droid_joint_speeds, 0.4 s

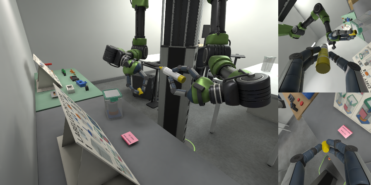R joints -7 -4 106 70 -93 68, 461 3 208, 29 57 -77, 50 -78 -38, 9, tips 0 -13 144, 12 13 146, -12 14 145. L joints 21 15 75 -109 106 43, 484 162 305, -37 -90 22, 53 -39 -75, 16, tips 0 16 144, 12 -17 146, -12 -16 146. Torso joints 759. Base. Camera 989 316 457, -79 -48 -39, -51 86 -1

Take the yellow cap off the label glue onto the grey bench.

[-0.12, 0.13, -0.25, -0.49, 0.14, 0.50, 1.00, 0.000, 0.000, 0.000, 0.000, 0.000, 0.000, 0.000, 0.000, 0.000, 0.00, 0.00, 0.00, 0.00, 0.00, 0.00, 0.99, 0.000, 0.000, 0.000, 0.000, 0.000, 0.000, 0.000, 0.000, 0.000, 0.000, 0.000, 0.000, 0.000]
